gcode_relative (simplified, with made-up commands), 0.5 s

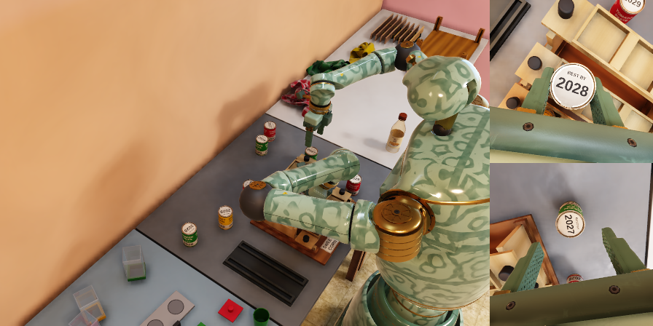R 513 -216 130, 0 0 -100, -1 -100 0, 73. L 416 64 124, 49 20 -85, 38 -92 0, 44. Base. Camera 38 891 1142, 41 -59 -70, -81 -58 2

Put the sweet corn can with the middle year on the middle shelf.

T2 G91 G1 X0.3 Y0.1 Z-0.4 A0.0 B0.0 C0.0 S54.6
